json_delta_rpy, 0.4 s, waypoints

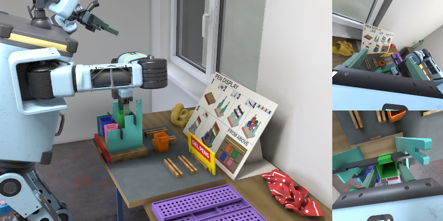R 356 -15 198, 0 0 -100, 0 -100 0, 57. L 391 250 505, 65 -69 -31, -57 -72 40, 110. Base. Camera -66 -1401 804, 38 85 -38, 92 -40 1

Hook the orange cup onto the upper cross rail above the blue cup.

{"right": {"position": {"x": 5.0, "y": 7.6, "z": 57.4}, "rotation": {"roll": 2.2, "pitch": -2.9, "yaw": -3.9}, "grip": 0.69}, "left": {"position": {"x": -0.2, "y": 0.1, "z": 0.1}}, "base": {"forward": 0.1, "left": 0.0, "turn_left": 0.0}}
